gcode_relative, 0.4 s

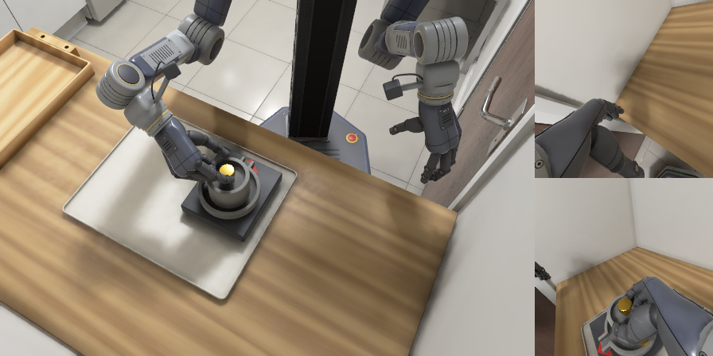R 521 -243 120, -14 72 -68, 98 20 0, 24, tips 15 23 125, 15 81 127, 7 43 75, -10 40 66, -22 39 59. L 488 123 114, -16 -18 -97, -82 -52 23, 96, tips 15 11 123, 21 -104 125, 4 -104 126, -13 -105 122, -28 -103 103. Base. Camera 965 -161 834, -50 0 -87, -1 100 1

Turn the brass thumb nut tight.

T1 G91 G1 X33.1 Y22.3 Z-1.1 A0.0 B0.0 C0.0 S17.6
T1 M100 (index) 0.4 -1.7 -0.6
T2 G91 G1 X0.3 Y-1.7 Z0.0
M100 (base) -0.2 -0.4 -0.2
